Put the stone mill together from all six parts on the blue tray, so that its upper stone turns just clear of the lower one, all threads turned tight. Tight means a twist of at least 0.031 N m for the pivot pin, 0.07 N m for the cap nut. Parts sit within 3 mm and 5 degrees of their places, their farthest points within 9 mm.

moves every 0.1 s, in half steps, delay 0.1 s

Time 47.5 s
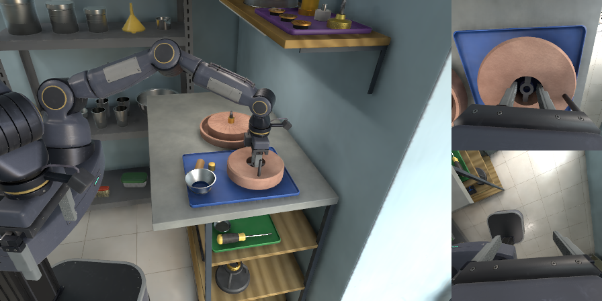C535 R432610333500600500495500400110e372517372 L531655454500600500508500400041e459573476

L497436507501494498500
L495414515499484497500
L489414534499472497500
L482428553500460500500e477464531
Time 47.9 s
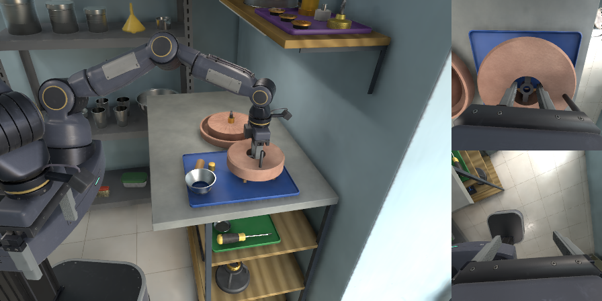C535 R432609333500600500495500400110e372517372 L530646456500600500515500401041e457568477

L481442566500450500500e475468537
L479450570501446498500e474468534
L478454567501448498500
L479456565501450498500
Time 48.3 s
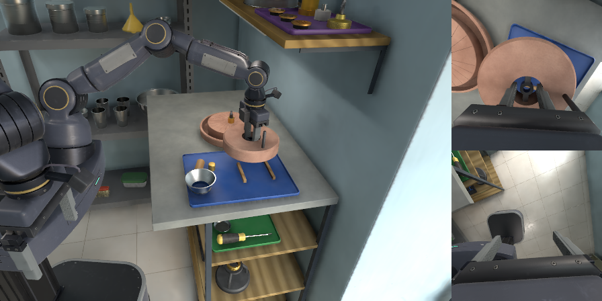C535 R432610334500600500495500400110e372517372 L526639470500600500550500413041e452561485

L479458565499448497500
L478460567501450498500
L478458567500450500500
L479458565500450500500
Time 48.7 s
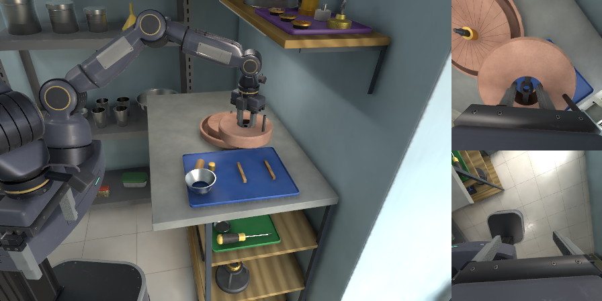C535 R432609334500600500495500400110e372517372 L522634484500600500579500439041e447556491

L479458565501450498500
L477460566501448498500
L479458565501450498500
L478460567500448500500
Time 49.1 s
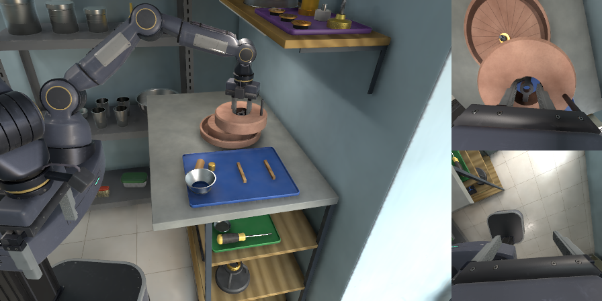C535 R432609334500600500495500400110e372517372 L518630498500600500596500474041e442552495

L479460565500450500500
L477466564500450500500
L477472564501448498500
L478482567503448499500e487502523
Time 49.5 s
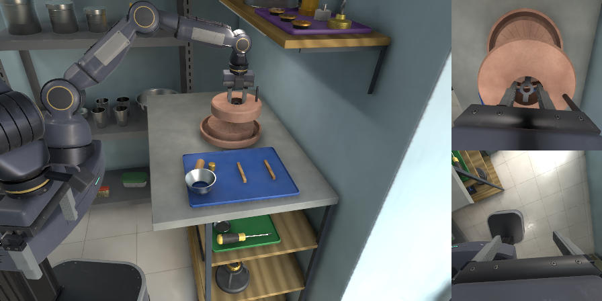C535 R432610334500600500495500400110e372517372 L515627513500600499599500512041e439551499

L481498557501458498500
L485518542500468500500
L490526522500482500500
L495520506
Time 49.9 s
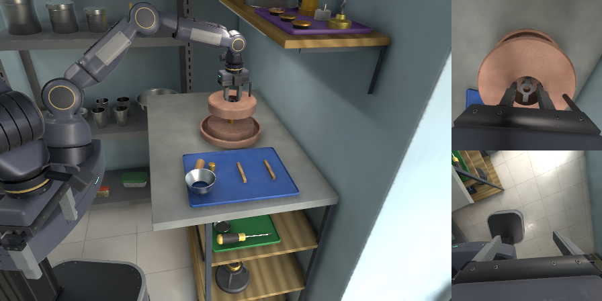C535 R432610334500600500495500400110e372517372 L511632524500600499591500541041e437553503

L496502498
L495488496
hold
hold
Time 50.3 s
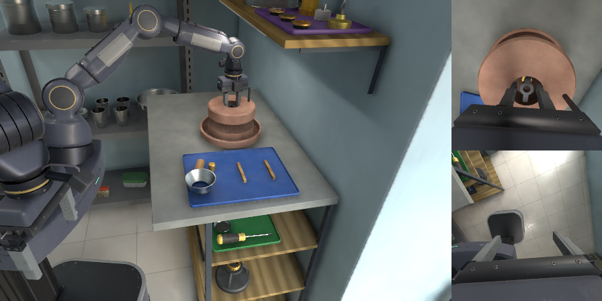C535 R432610334500600500495500400110e372517371 L511637524500600500591500541041e438554504

L496480498
L497484497
L497488497
L497492497
L497492497
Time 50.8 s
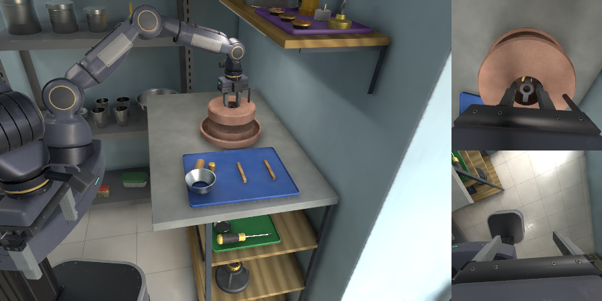C535 R432610334500600500495500400110e372517372 L511638524500600500591500541041e438555504

L495492498
L496490498
L496490498
L499490497
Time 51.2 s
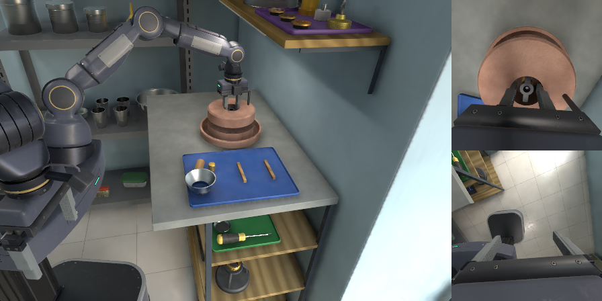C535 R432610334500600500495500400110e372517372 L511640524500600500591500541041e439555504

L497492497
L496492498
L496490498
L497492497
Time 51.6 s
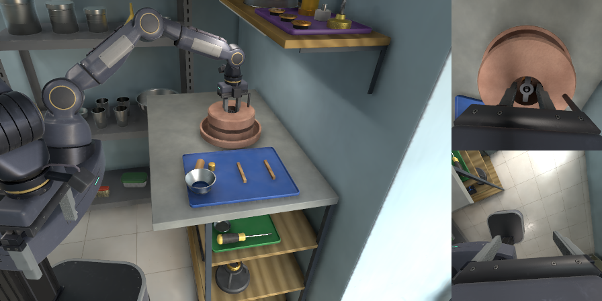C535 R432610334500600500495500400110e372517372 L511643524500600500591500541041e439556505

L497492497
L496492498
L496490498
L497490497
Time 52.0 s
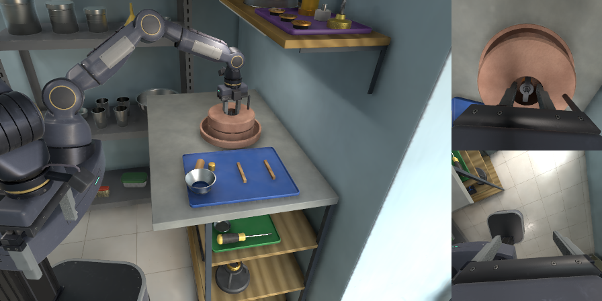C535 R432610334500600500495500400110e372517372 L511646524500600500591500541041e440557505

L497492497
L497496497
L497496497500498500500
hold
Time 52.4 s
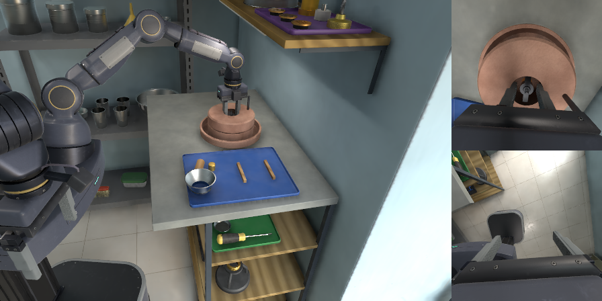C535 R432610333500600500495500400110e372517371 L511646524500600500591500541041e440558505

hold
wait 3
L497496497501500498493
hold
hold
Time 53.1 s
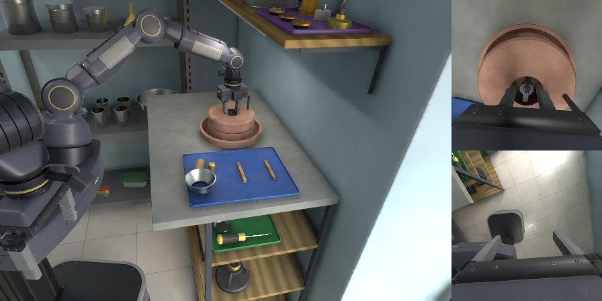C535 R432610334500600500495500400110e372517371 L511646524500600500591500542041e440558505

L497496497500500500504
hold
hold
L497490501
L497468501
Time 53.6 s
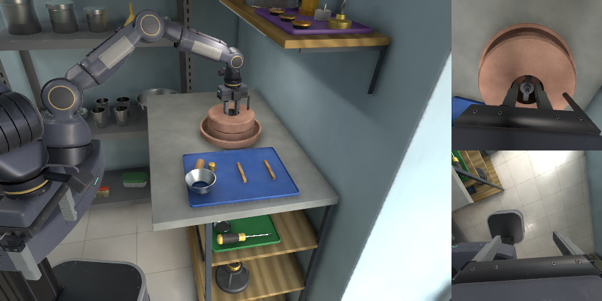C535 R432610333500600500495500400110e372517371 L511645524500600500591500542034e440558505

L496450494500504500500
L493448481500512500500
L488456459500528500500
L480472432500548500500
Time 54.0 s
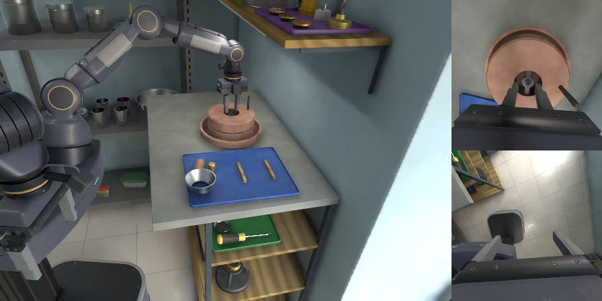C535 R432610333500600500495500400110e372517371 L511638523500600500592500539035e438554504

L471490404500566500500
L468506382500580500500e476468485
L465514374502586501513e484476486
L464518367500592500500
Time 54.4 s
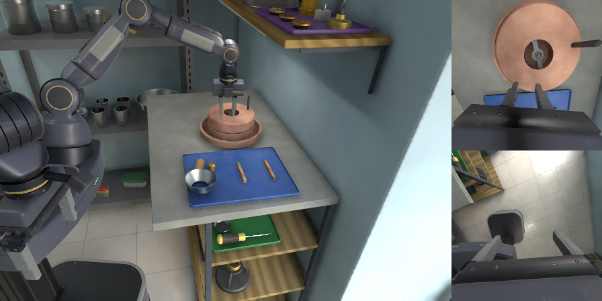C535 R432610333500600500495500400110e372517371 L506635504500600500600500495035e433546500

L465518374500588500500
L466520377500584500500
L469522385500578500500
L474528407500564500500
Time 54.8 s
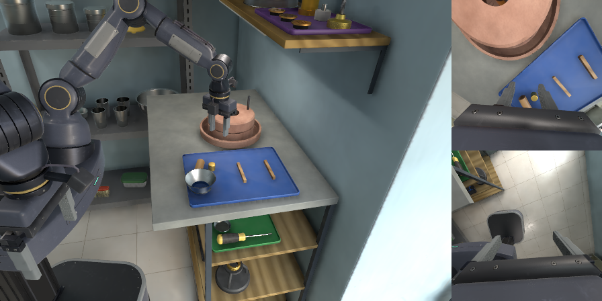C535 R432610333500600500495500400110e372517371 L499639477501600500576500435048e432543496

L478540427499550502500
L484550449499536502500
L490552469500522500500
L495542487
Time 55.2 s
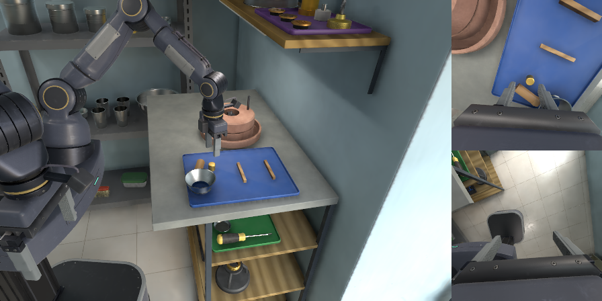C535 R432610333500600500495500400110e372517371 L494648461500600500546500411048e437545492

L497526497498502499500
L498510499
hold
hold
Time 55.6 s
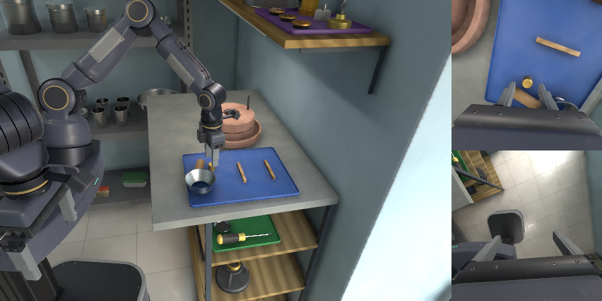C535 R432610333500600500495500400110e372517371 L494654459500600500542500409048e440548491

L500512500
L501526498e514520502
L500530500
L498524499
